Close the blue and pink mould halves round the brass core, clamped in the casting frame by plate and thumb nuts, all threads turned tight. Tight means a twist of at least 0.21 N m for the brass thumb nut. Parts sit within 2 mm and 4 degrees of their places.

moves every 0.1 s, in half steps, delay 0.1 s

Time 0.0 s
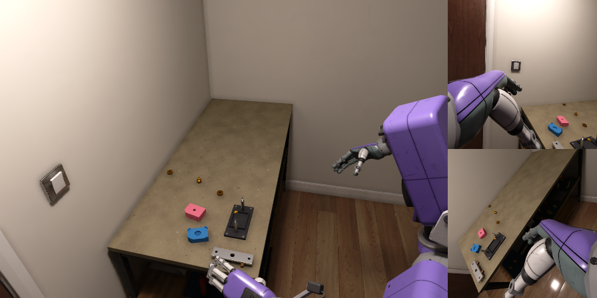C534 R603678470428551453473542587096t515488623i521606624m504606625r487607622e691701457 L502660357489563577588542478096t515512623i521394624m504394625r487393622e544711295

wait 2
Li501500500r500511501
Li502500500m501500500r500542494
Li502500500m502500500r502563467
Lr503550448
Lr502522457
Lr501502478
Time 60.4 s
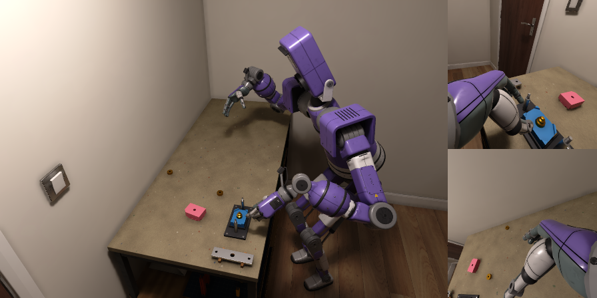C534 R507678600489551415416542535096t515488623i521606624m504606625r487607622e575701659 L520718463444572541558500581024t515480624i515426625m506457573r490459565e630708441

L514484489
L504496497
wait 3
Lt500503501i501496501m499500504
Lt500513502i500485502m499498520
Lt500524501i503477501m498477542
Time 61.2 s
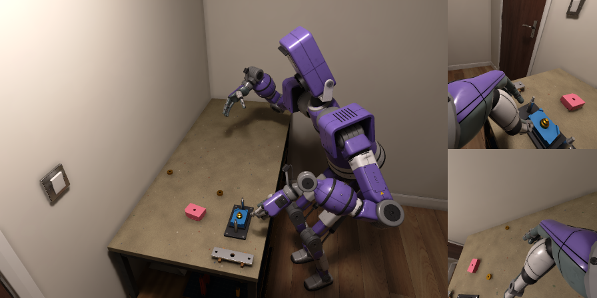C534 R507678600489551415416542536096t515488623i521606624m504606625r487607622e575701659 L522716462444572541559500581031t515485625i515420627m506457582r490460566e632706440

Lt500526498i507475498m498445544
Lt500519497m500443527
Li506492498m502464507
Lm502484500
Lm501494500
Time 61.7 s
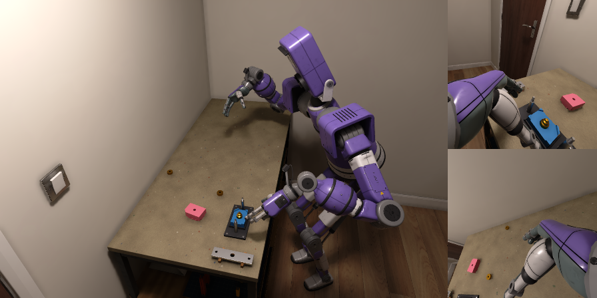C534 R507678600489551415416542536096t515488623i521606624m504606625r487607622e575701659 L522716462444572541559500581096t515512623i523395625m505398625r490460566e632706440

L497500501t500498501i500504501m501504500
L483498507491496500500t500492502i500510501m500511500
L466498514482492500500t500489502i500513501m500511500
L445496524473486500500t500487501i500511500m500511500
L429494531464482500500i500503500m500505500
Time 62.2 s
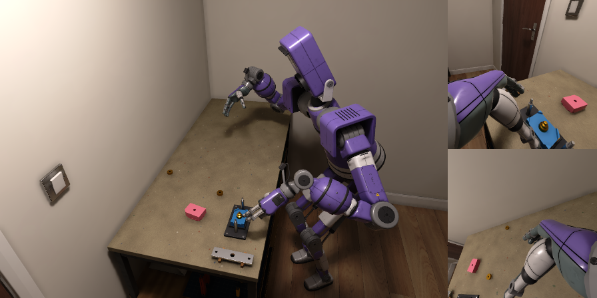C534 R507678600489551415416542536096t515488623i521606624m504606625r487607622e575701659 L517716463442575531555508583083t515504625i524407626m506405626r490460566e619711441

L413492540458482499500i500502500m500504500
L399496546458482495500t500504499m500502500
L392500547471486486500t501493501i500509500m500508499r500500498
L387506547487490478500t500498500i500501500m500501500r500500501e354488573
L385512543504496469500t501489500i500503500m500504500r500500499
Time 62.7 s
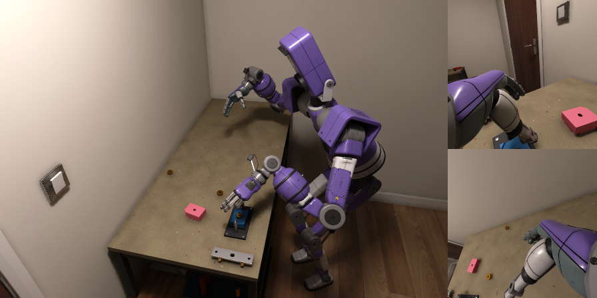C534 R507678600489551415417542536096t515488623i521606624m504606625r487607622e574701659 L488716474449586496544530585064t515494626i524415626m506415625r490460565e578718459

L387518538520498461500t500506499i500496500m500496501r500500501
L398526534526500461500t500503499i500499500m500498500
L412532530525502468500i500498500m500497500
L444542519516502481500
L473544509
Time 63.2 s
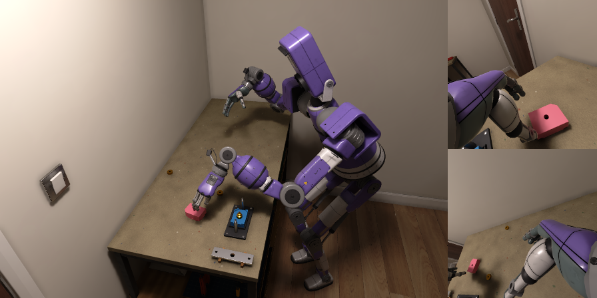C534 R506678601489551415417542536096t515488623i521606624m504606625r487607622e574701659 L464722483476597511549502587069t515496625i524412626m506412626r490460566e553706476

L492532503
L498514499502500501500
hold
hold
L497512501
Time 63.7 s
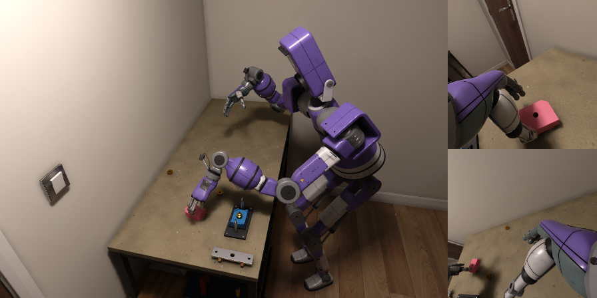C534 R507678600489551415416542536096t515488623i521606624m504606625r487607622e574701659 L462727484478597512549500587069t515496624i524412626m506411626r490460566e553707477

L491524504
L487532507
L487536507e499502506
L487536507
L489530504
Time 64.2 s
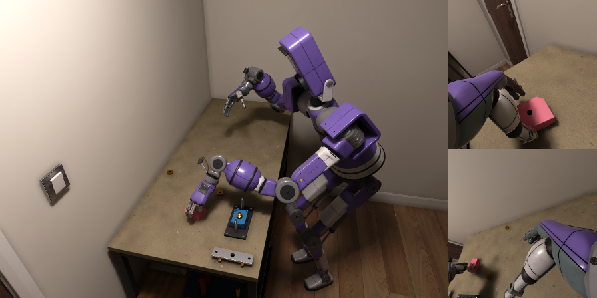C534 R507678600489551415417542536096t515488623i521606624m504606625r487607622e574701659 L460735485478597512549500587069t515496624i524412626m506411626r490460566e553708479

L494516504
hold
hold
hold
Lt500495500i500503500m500505500
L502500501
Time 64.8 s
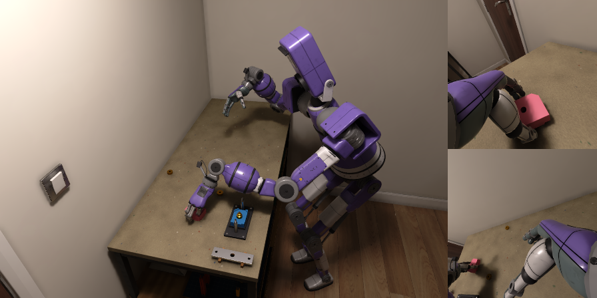C534 R507678600489551415416542536096t515488623i521606624m504606625r487607622e574701659 L459738486477597513549500587068t515495624i524412626m506412626r490460566e553708480

Lt500495500m500505500
Lt500495500i500503500m500505500
Lm500505500
Lt500496500i500503500m500505500
Lt500501500i500504500m500501500
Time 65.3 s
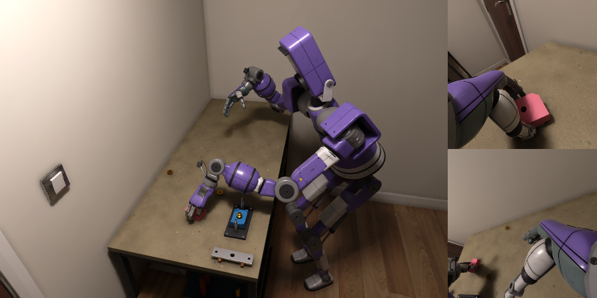C534 R507678600489551415416542536096t515488623i521606624m504606625r487607622e574701659 L459738486477597513549500587056t515489624i524416626m506420626r490460566e553708480

hold
Li500504500
Li500505500
Li500506500
Lt500487499i499505499m500506498r500500499
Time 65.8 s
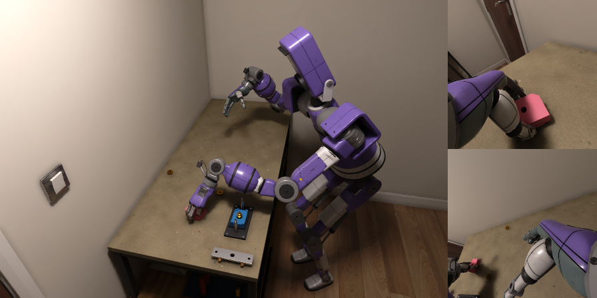C534 R507678600489551415416542536096t515488623i521606624m504606625r487607622e574701659 L459738486477597513549500587055t515491624i524422626m506420626r490460566e553708480

Lt501473496i499510498m500512497r500500497
Lt503463491i498515496m500516495
L500496500t503465492i499517497r500500497
L500490500t503464491i499519496m499518495r500500497
L500478500
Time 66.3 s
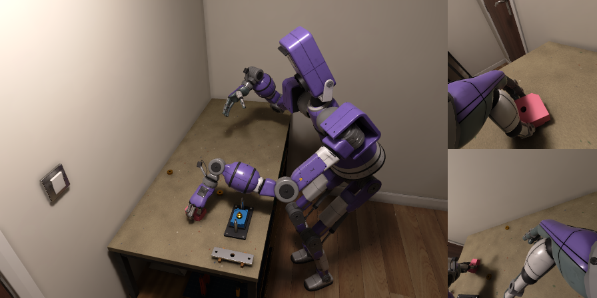C534 R507678600489551415416542536096t515488623i521606624m504606625r487607622e574701659 L459737486478597513549500587050t515487624i524422625m506422625r490460562e553708480

L500462500r500500497
L508444497496506504500
L526434493487518507500r500499497
L544432488479530510500e531508442
L554430486473540513500e545510427
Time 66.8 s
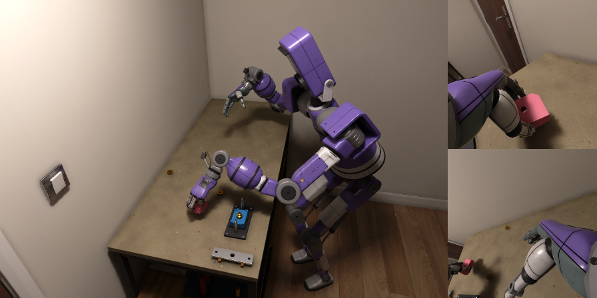C534 R506678601489551415416542536096t515488623i521606624m504606625r487607622e574701659 L464722485473596507559510580050t515487624i524422625m506422625r490459558e556708473

L560436487472544515500r500499499e552508423
L563440486473544513500e557502421
L564446483477548511500e563492418
L563456480484552505500r500499499e568484418
L563472480490552497500e569476420
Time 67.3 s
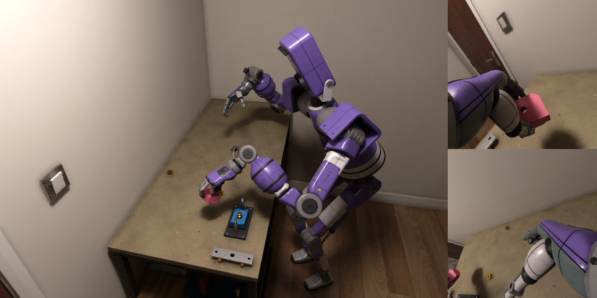C534 R507678600489551414416542535096t515488623i521606624m504606625r487607622e575701659 L480707480464593499584533543050t515487624i524422625m506422625r490458556e572707452

L562488479497552487500
L556502481505552480500
L550514480510550476500
L546518480512546472500
L547520481512546470500
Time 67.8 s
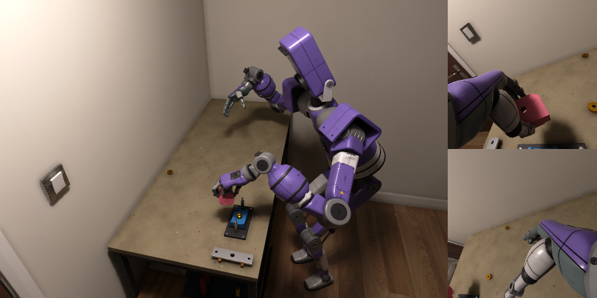C534 R507678600489551415416542536096t515488623i521606624m504606625r487607622e574701659 L496708476484598516599516500050t515487624i524422625m506422625r490457556e587699436

L542528483512542475500
L537544485512536477500
L526554488509526482500
L512554495504512493500
L503544499
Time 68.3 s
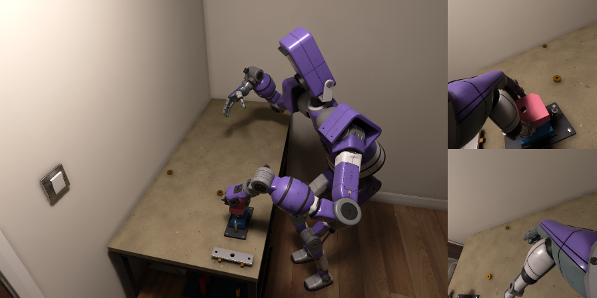C534 R507678600489551415416542536096t515488623i521606624m504606625r487607622e574701659 L505720473507597525596500473050t515487624i524422625m506422625r490457556e592698434

L499518502500500500500
L500504500
hold
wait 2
L501500498500498500500
L501508498
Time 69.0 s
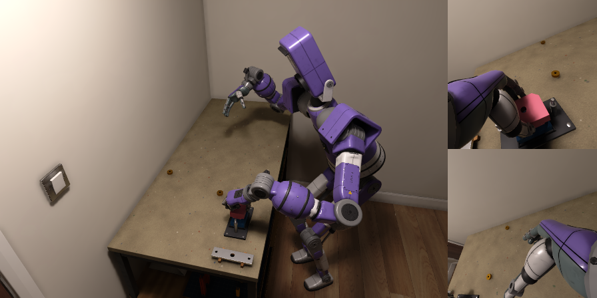C534 R507678600489551415416542536096t515488623i521606624m504606625r487607622e574701659 L505723473507597525596500474050t515487624i524422625m506422625r490457556e593699434

L500518500
L500522500
L500522500
L500524500
L500522500
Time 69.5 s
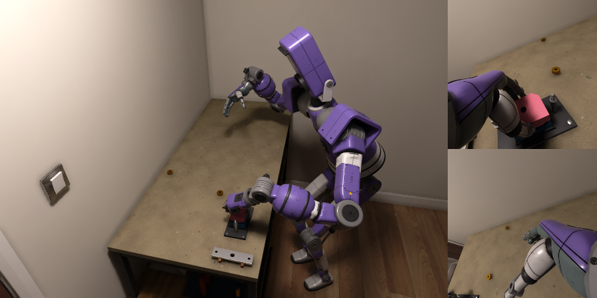C534 R507678600489551415416542536096t515488623i521606624m504606625r487607622e574701659 L505729473507597525597500474050t515487624i524422625m506422625r490457556e595701435

L500514500
L500504500
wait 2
L500502500t502481497i499510499m500509498
L500500500t500499500i500500501m500501500
Lt500501500i500499500m500499500
Lt500501500i500499500m500499500
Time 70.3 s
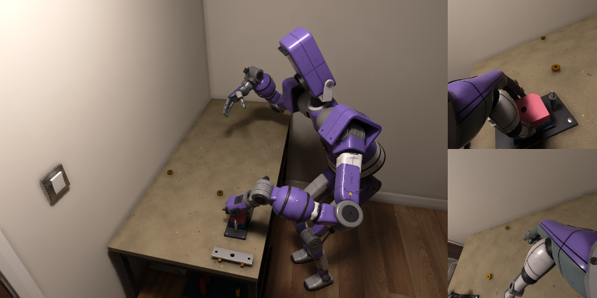C534 R507678600489551415417542536096t515488623i521606624m504606625r487607622e574701659 L505730473507597525597500474054t515489624i524421626m506421625r490457556e595701435

Lt500501500i500498499m500498500
L500496500t500502500i500497500m500497500
L500480500t500507500i500492500m500491500r500501504
L501460498t500507500i500492500m500491500r500501505
L500440496499496502500t500504500m500495500r500501505
L498430490496488504500r500501505
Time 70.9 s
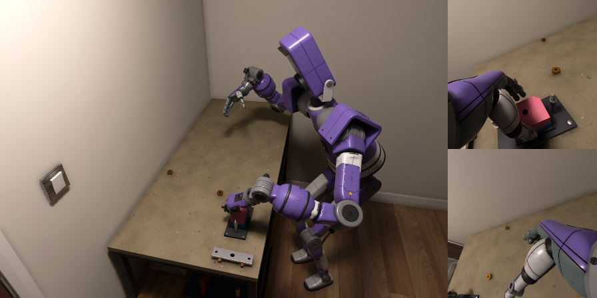C534 R507678600489551415416542536096t515488623i521606624m504606625r487607622e574701659 L505722473506597525597501475070t515496624i524412625m506411625r490458561e594698434

L500452478492474512500r500501505
L499478466487462518500t500499500r500501504
L499494462486458520500
L497498461485458521500
L497500461485458521500
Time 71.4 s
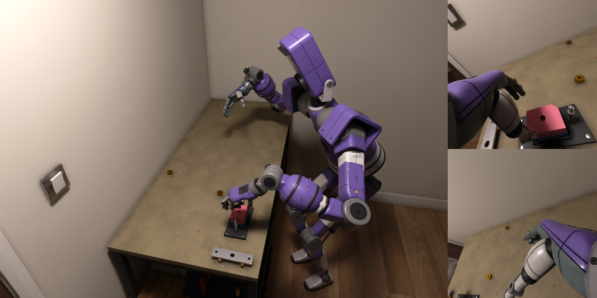C534 R507678600489551415416542536096t515488623i521606624m504606625r487607622e574701659 L504715464484598512599515507070t515496624i524411625m506411625r490460566e601696431

L496500462486456520500
L497500461487454518500
L495500457488452514500
L493504456494452508500
L491508455497450501500
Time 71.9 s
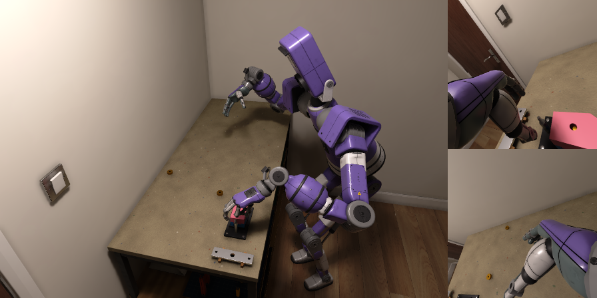C534 R507678600489551415416542536096t515488623i521606624m504606625r487607622e574701659 L502715451470595491584531545070t515496624i524411625m506411625r490460566e602702435

L488510452504450493500
L488510452508452488500
L490510453512454484500
L490510453515454483500e439494519
L490512453518454482500
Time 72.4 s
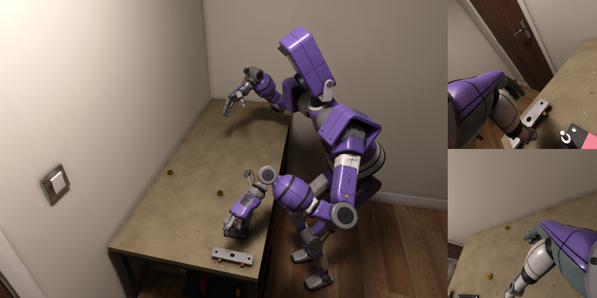C534 R507678600489551415417542536096t515488623i521606624m504606625r487607622e574701659 L500717439483598488561520577070t515496624i524411625m506411625r490460566e587705441

L489512454518456482500
L489518459515460483500
L491526464512466486500
L495536478506480492500
L500540491
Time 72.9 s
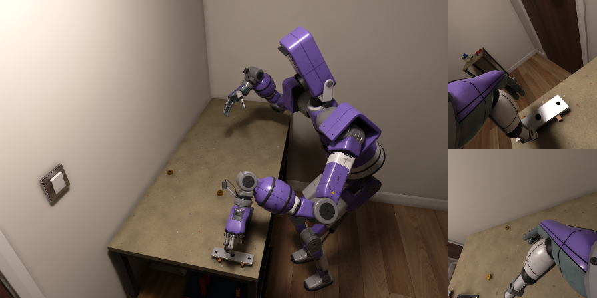C534 R507678600489551415417542536096t515488623i521606624m504606625r487607622e574701659 L499723429500600500530500595070t515496624i524411625m506411625r490460566e576704446

L503528499
hold
hold
hold
L498512499t500497500i499503500m500503500
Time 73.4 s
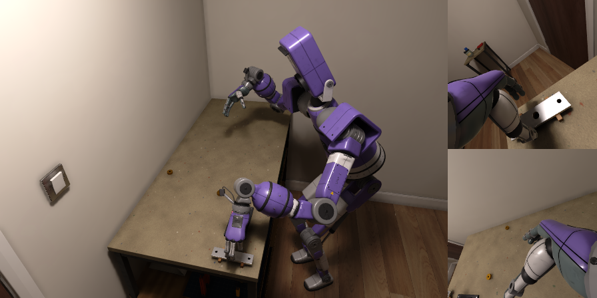C534 R507678600489551415416542536096t515488623i521606624m504606625r487607622e574701659 L499727428500600500529500596070t515496624i524411625m506411625r490460566e577705446

L496524500t500495500i499505500m500505500
L495534502i500505500m500505500
L493538501t500496500i500505500m500505500
L495538502t499500500i500501500m500501500
L495530502t500491500i500504500m500504500r500500499
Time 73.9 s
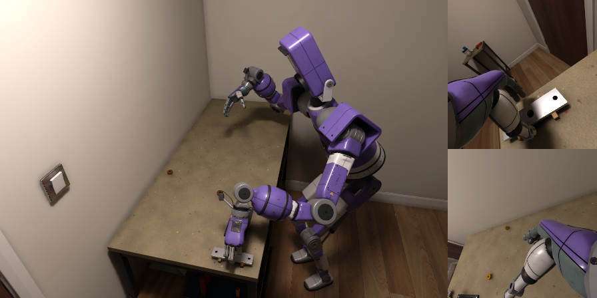C534 R507678600489551415416542536096t515488623i521606624m504606625r487607622e574701659 L497735428500600500529500596058t516490624i524418625m506418625r490460566e578708448

L497518501t500498500i500501500m500501500r500500501
Lt500492500i500505500m500504500r500500499
Lt500501500i500499500m500499500r500500501
Li500499500m500499500
Lt500499500i500503500m500503500
Lt500495500i500505500m500505500
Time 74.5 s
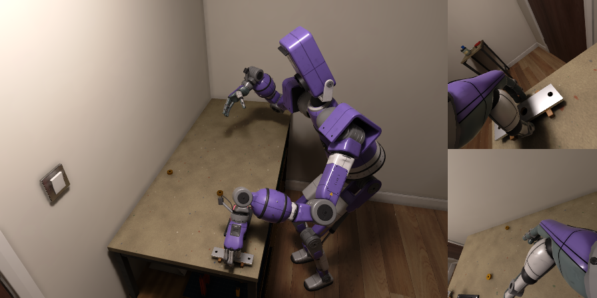C534 R507678600489551415416542536096t515488623i521606624m504606625r487607622e574701659 L497738429500600500529500596052t515486625i524419625m506419625r490460566e578709449

Li500505500m500505500
Lt500495500i500505500m500505500
Lt500496500i500505500m500505500
Lt500501500i500505500m500505500
Li500502500m500505500
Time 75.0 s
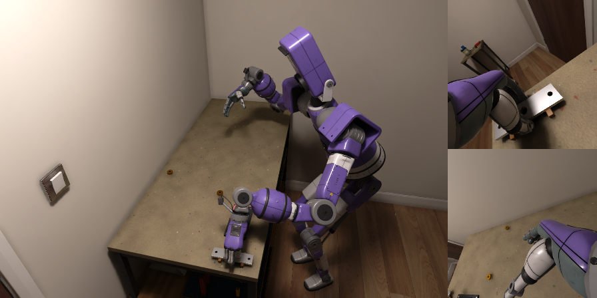C534 R507678600489551415416542536096t515488623i521606624m504606625r487607622e574701659 L497738429500600500529500596038t515480625i524427625m506427625r490460566e578709449

Lt500492498i500503499m500502499r500500499
Lt501477494i499508498m500506497r500500497
Lt503466489i498514496m500512495
L500498500t503466489i498517496m499515495r500500497
L500492500i498518495m499516494r500500497
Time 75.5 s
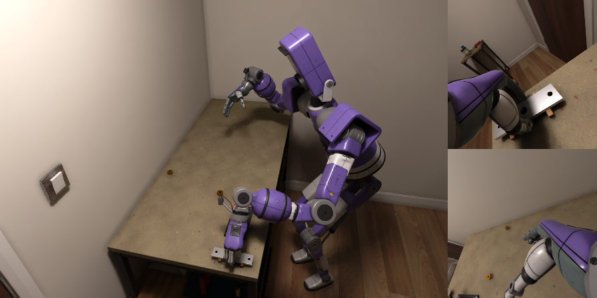C534 R507678600489551415416542536096t515488623i521606624m504606625r487607622e574701659 L497738429500600500529500596034t515478624i523429625m506428625r490460564e578709449

L500484500r500500497
L500472500r500500497
L501458503499502502500r500500497e495484488
L503444513496512504500e506484483
L507440526491524509500m500515495r500499497e519490480
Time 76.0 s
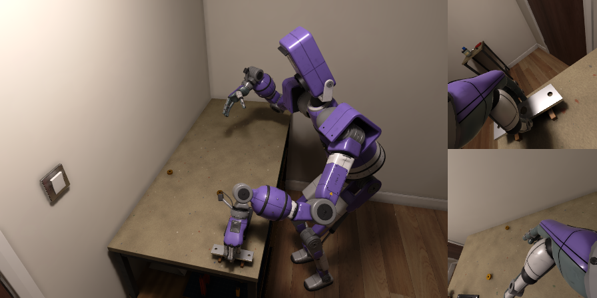C534 R507678600489551415417542536096t515488623i521606624m504606625r487607622e574701659 L497731429499600499531501595034t515478624i523429625m506429625r490459559e578706446

L510442538487534513500e534496477
L511450546483542516500
L512450548482546518500t504467489r500499499
L514450549483546516500
L512454548484546514500
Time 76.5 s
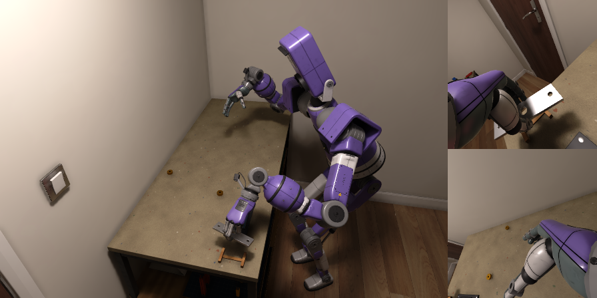C534 R507678600489551415416542536096t515488623i521606624m504606625r487607622e575701659 L499716440483598487561521577034t515478624i523429625m506429625r490458556e589705440

L512460548487548513500
L512470548490548506500
L512480548491550500500
L508490546495548493500e523472476
L507502548497550487500
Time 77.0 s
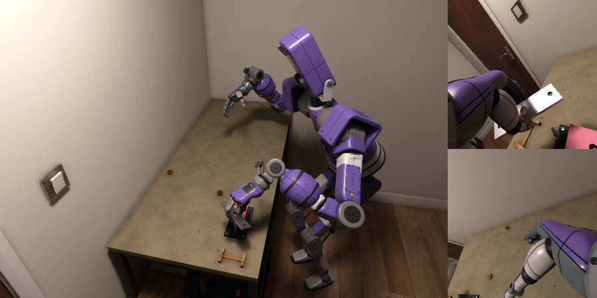C534 R507678600489551415416542536096t515488623i521606624m504606625r487607622e575701659 L502708454470595487586532539034t515478624i523429625m506429625r490458556e598700434

L506512546501548480500
L505518545503546477500
L503522544504544475500
L503522544503544477500
L504522542501544476500
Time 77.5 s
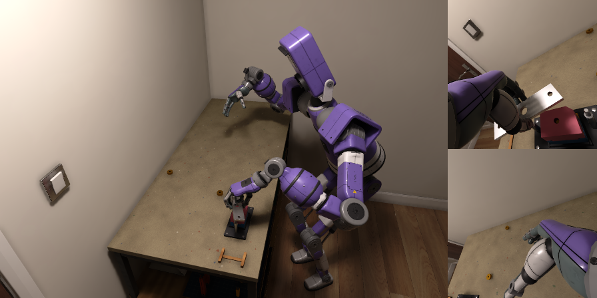C534 R507678600489551415417542536096t515488623i521606624m504606625r487607622e575701659 L504712467487599498599513497034t515478624i523429625m506429625r490458556e594696433

L505522536502538479500
L503530526501526485500
L501534512501512494500
L502524505501504498500
hold
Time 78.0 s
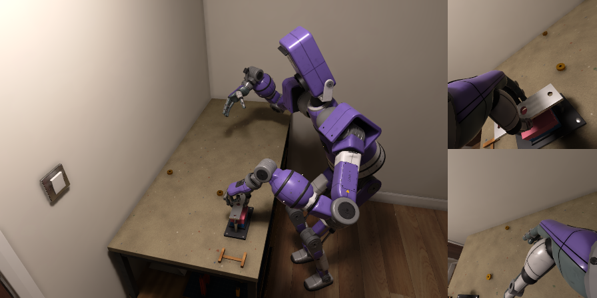C534 R507678600489551415417542536096t515488623i521606624m504606625r487607622e575701659 L505720474500600500596500473034t515478624i523429625m506429625r490458556e591697434

hold
hold
L500500500
L500502500
L500510500
L500518500
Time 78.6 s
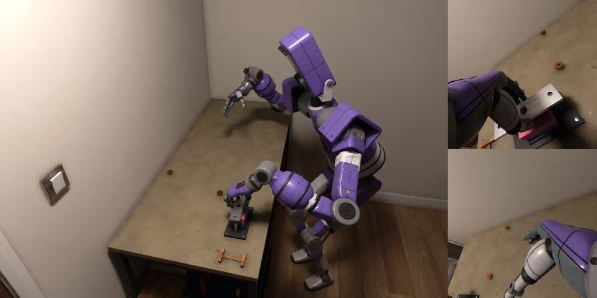C534 R507678600489551415416542536096t515488623i521606624m504606625r487607622e575701659 L505722474500600500596500473034t515478624i523429625m506429625r490458556e591698434

L501524498
L501522498
L500514500
hold
hold
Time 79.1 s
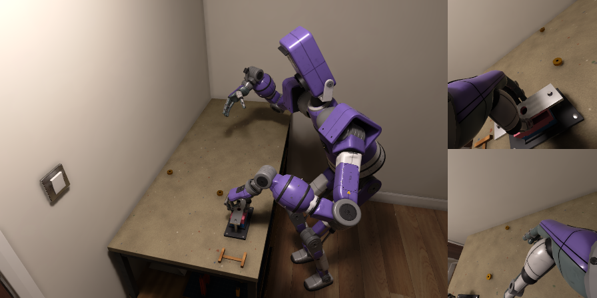C534 R507678600489551415416542536096t515488623i521606624m504606625r487607622e575701659 L506725474500600500596500473034t515478624i523429625m506429625r490458556e593699435

L500500500500502500500t503475493i499513497m499512496r500499500
Lt501491498i500504499m500504499r500499500
L500498500500500500500t500501500i500499500m500499500r500501500
Lt500501500i500499500r500501500
Lt500501500i500498500m500498500
L500496500t500501500i500498500m500498500
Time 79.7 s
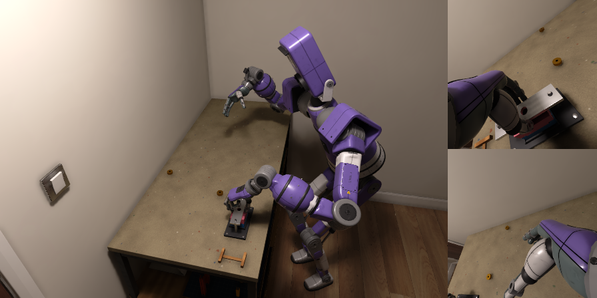C534 R507678600489551415416542536096t515488623i521606624m504606625r487607622e575701659 L506725474500600500596500472039t515481624i524427625m506427625r490458556e592699435

L500482500t500506500i500495500m500495500r500500502
L500464500t500508500i500493500m500493500r500501505
L500456500t500506500r500501505
L500458500r500501506
L500472500r500501505
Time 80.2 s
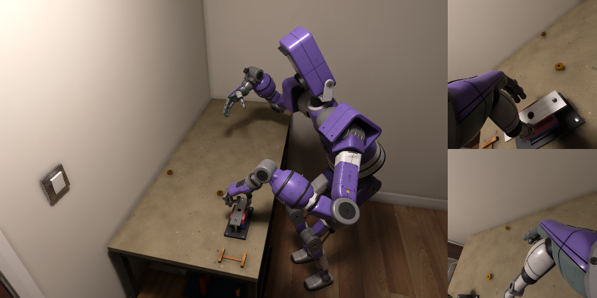C534 R507678600489551415416542536096t515488623i521606624m504606625r487607622e575701659 L506717474500600500596500473054t515488624i524420625m506419625r490459562e590696434

Lr500501504
hold
Lt500499500
hold
Lt500502501i499496501m500504498
Lt500510501i497488501m499518489
Lt500518500i495481500m499531472
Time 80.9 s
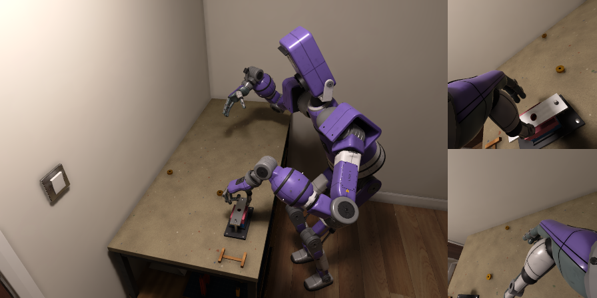C534 R507678600489551415416542536096t515488623i521606624m504606625r487607622e575701659 L506715474500600500596500472056t515491625i522414626m506426621r490460566e589696434

Lt500520498i494481498m500530458
Lt500515497i495488497m501516465
Lt500508498m501505480
Li498499499m500501492
hold
